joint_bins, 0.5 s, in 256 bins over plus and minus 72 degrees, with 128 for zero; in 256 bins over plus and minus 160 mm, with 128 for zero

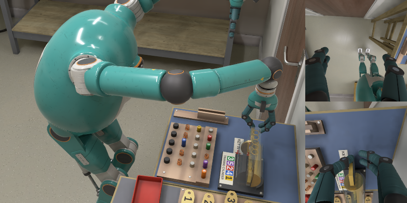R joints 123 51 -95 65 110 -86 38, 621 -172 54, 0 -1 -100, 100 0 0, 11, tips 0 -13 144, 12 14 145, -12 16 146. L joints 129 72 -75 91 -67 106 -38, 495 223 203, 0 0 -100, 0 -100 0, 126, tips 0 75 145, 12 -74 147, -12 -74 147. Torso joints 416. Base. Camera 492 -1180 974, -17 74 -65, 97 22 0

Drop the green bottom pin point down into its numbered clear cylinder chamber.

143 152 128 161 133 121 140 30 128 118 133 128 135 131 128 134 131 129 128 128 128 128 129 128 255 128 128 128 128 128 128 128 128 128 126 128 128 128
